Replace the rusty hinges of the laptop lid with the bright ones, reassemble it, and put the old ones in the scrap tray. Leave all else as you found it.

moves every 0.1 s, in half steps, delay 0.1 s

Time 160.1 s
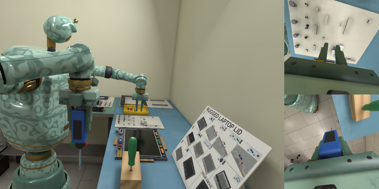C512 R457567387500600500600500495042e400526345 L505605568500600500600500507022e441544605

L527530434
L514540463
L505540488
L500524500
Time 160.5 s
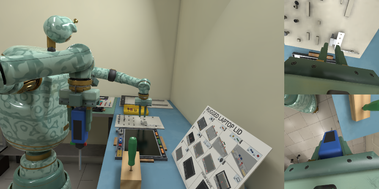C512 R457567387500600500600500495042e400526345 L510612557500600500600500507022e450548596

hold
L498500501
L498500501
L498502501
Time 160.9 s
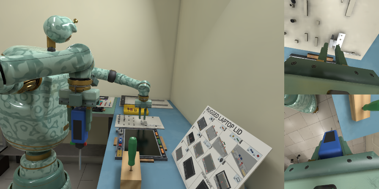C512 R456567387500600500600500495042e400526345 L510614557500600500600500507022e450549596

L498514501
L498530499501500502500
L498532499
L498528499
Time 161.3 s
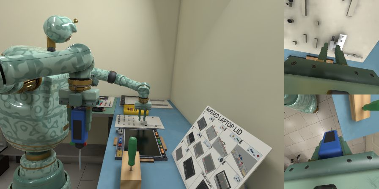C512 R456567387500600500600500495042e400526345 L510618556500600500600500507022e450551595

L498514501
hold
hold
L498500501500498500478
hold
